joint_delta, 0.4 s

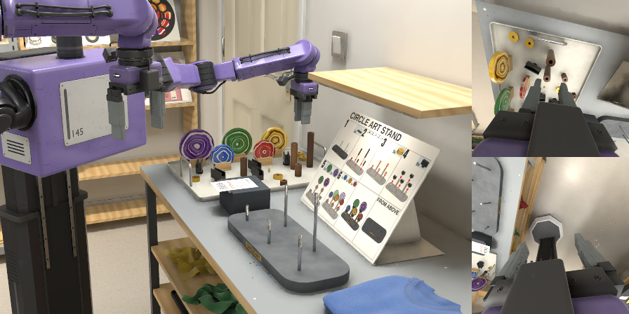R joints 146 39 62 111 98 106 -154, 404 -129 359, 0 0 -100, 0 -100 0, 94. L joints 122 111 76 73 -59 -129 67, 247 751 177, -1 -2 -100, 86 -52 0, 37. Torso joints 744. Base. Camera 1250 -943 665, -57 76 -30, 80 60 0

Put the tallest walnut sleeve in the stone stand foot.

R499501499502500498502500 L555431405363448599384500 T502
